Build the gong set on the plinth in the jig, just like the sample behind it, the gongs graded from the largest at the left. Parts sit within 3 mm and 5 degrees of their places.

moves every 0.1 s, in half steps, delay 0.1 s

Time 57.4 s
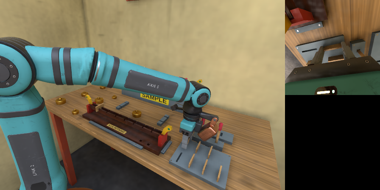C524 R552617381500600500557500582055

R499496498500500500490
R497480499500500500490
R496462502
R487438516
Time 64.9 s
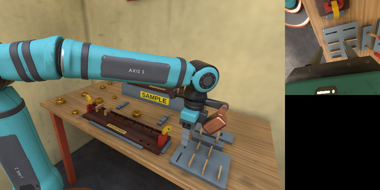C524 R547597359499600500556500583066

R512574486
R504550494
R499528498
hold
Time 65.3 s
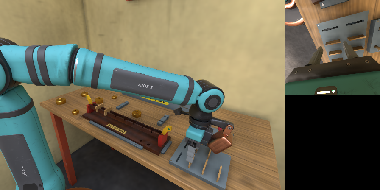C524 R550608357499600500556500583066

hold
R498498501
hold
hold
hold
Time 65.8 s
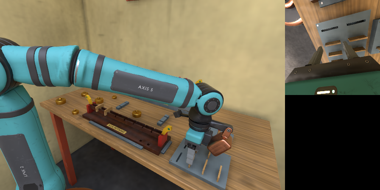C524 R550610357500600500556500583066

R498506501
R498516501
R498526501
R498528501
R499526498
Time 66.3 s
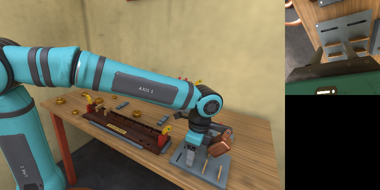C524 R550613357500600500556500583066

R497520499
R497512499
hold
hold
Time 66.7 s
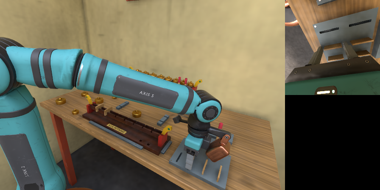C524 R550616357500600500556500583066

R498498501500500500460
R498498501500500500460
R498498501500500500460
R497498499500500500490
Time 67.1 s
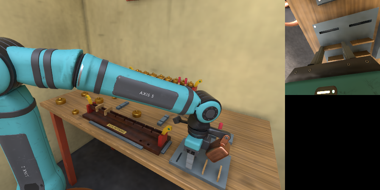C524 R550617357500600500556500583055

R497496499500500500490
R500482500502500499490
R498464501
R496436502
R491414504
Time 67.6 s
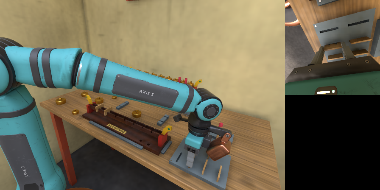C524 R550612357500600500556500583055

R480392515
R467382525
R449382539
R433392551
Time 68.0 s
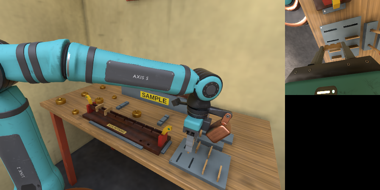C524 R546594360500600500556500583055

R417410564
R405428574
R398446581
R393462585
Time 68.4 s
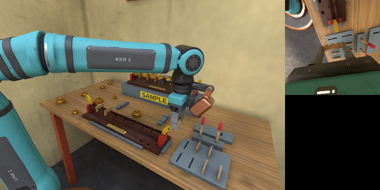C524 R531581372501600500556500583055

R389478587501500502500
R388490588
R388500588
R388508588
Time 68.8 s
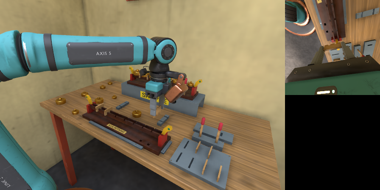C524 R515578384500600499556500583055

R388516588
R389524587
R389532587
R391538586
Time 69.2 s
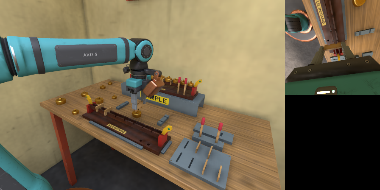C524 R495581401501600499556500583055

R393546585
R397552579
R409556572
R423560559
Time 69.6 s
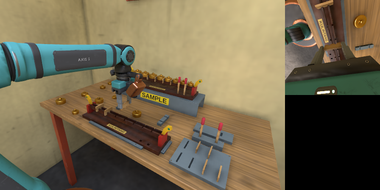C524 R480588413501600499556500583055

R446558541
R466552523
R482534510
hold
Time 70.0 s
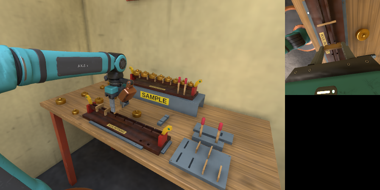C524 R472598420500600500556500583055

hold
hold
hold
R500504500
R499510498
